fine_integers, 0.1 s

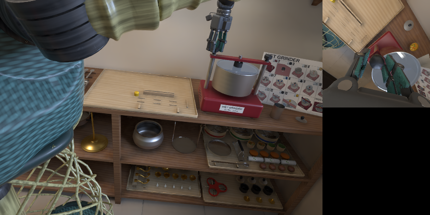R 847 -171 317, 0 -1 -100, 92 -39 0, 43. Base. Camera -118 -574 581, 69 49 -54, 63 -77 10
84715,-17145,31692,26187,17268,-55,4321,0,0,0

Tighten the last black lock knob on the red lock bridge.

84743,-17195,31756,21630,22715,-35,4323,1,0,-3
